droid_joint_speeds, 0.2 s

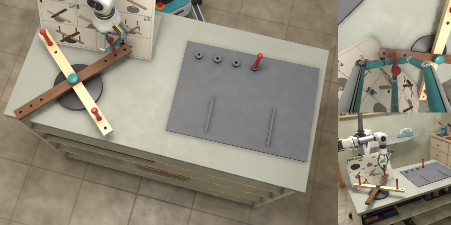R joints 144 74 -125 118 105 -96 149, 481 -421 162, 0 -3 -100, -31 -95 3, 8, tips 0 -9 198, 10 6 198, -9 5 199. Torso joints 282. Base. Camera 1131 -543 1422, -26 13 -96, 47 88 -1

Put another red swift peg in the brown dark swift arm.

[-0.02, 0.03, 0.00, 0.02, -0.03, 0.01, 0.00, 0.88, 0.000, 0.000, 0.000, -0.001, 0.005, 0.004, -0.002, 0.005, 0.002, 0.000, 0.000, 0.000, 0.00]
